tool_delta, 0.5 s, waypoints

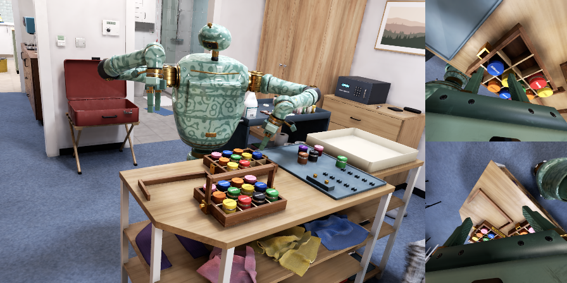R -198 343 1241, 6 98 -19, 7 19 98, 110. L 286 511 1390, -26 96 10, -37 0 -93, 52. Base. Camera 617, 3 35 94, 100 -10 0

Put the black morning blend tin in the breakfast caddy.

R500500500 L643361458513510552507
